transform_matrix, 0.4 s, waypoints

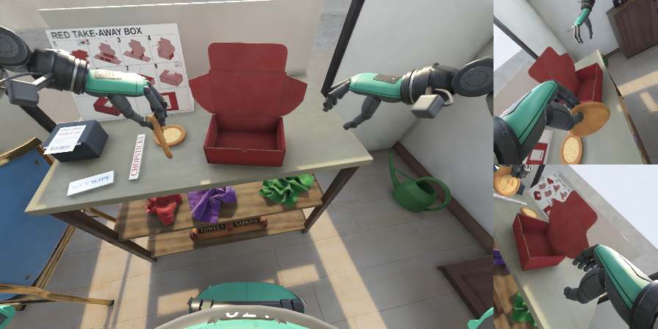R 512 -227 1004, 24 19 -95, 71 63 31, 50, tips 15 14 124, 21 79 125, 4 79 125, -12 80 122, -28 82 109. L 476 213 1011, 8 -21 -97, -41 88 -22, 5, tips 15 -36 124, 21 -57 126, 4 -55 125, -13 -51 122, -27 -53 109. Base. Head 0 45. Camera 134 1 1288, 62 0 -79, 0 -100 0
right matrix: -0.661 0.711 0.240 0.512 0.751 0.632 0.192 -0.227 -0.015 0.307 -0.952 1.004; gripper: 0.050; thumb: 0.015 0.014 0.124; index: 0.021 0.079 0.125; middle: 0.004 0.079 0.125; ring: -0.012 0.080 0.122; little: -0.028 0.082 0.109
left matrix: -0.907 -0.414 0.077 0.476 -0.421 0.883 -0.208 0.213 0.018 -0.222 -0.975 1.011; gripper: 0.005; thumb: 0.015 -0.036 0.124; index: 0.021 -0.057 0.126; middle: 0.004 -0.055 0.125; ring: -0.013 -0.051 0.122; little: -0.027 -0.053 0.109
base: 0.000 0.000 0.000
head: 0.001 0.781

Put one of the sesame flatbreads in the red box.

right matrix: -0.661 0.711 0.238 0.512 0.750 0.632 0.194 -0.226 -0.013 0.307 -0.952 1.003; gripper: 0.051; index: 0.021 0.080 0.125; ring: -0.012 0.079 0.122
left matrix: -0.910 -0.406 0.081 0.536 -0.414 0.887 -0.206 0.133 0.012 -0.221 -0.975 1.011; gripper: 0.003; thumb: 0.015 -0.037 0.124; index: 0.021 -0.056 0.126; ring: -0.013 -0.049 0.122
base: 0.000 0.000 -0.001
head: 0.011 0.774
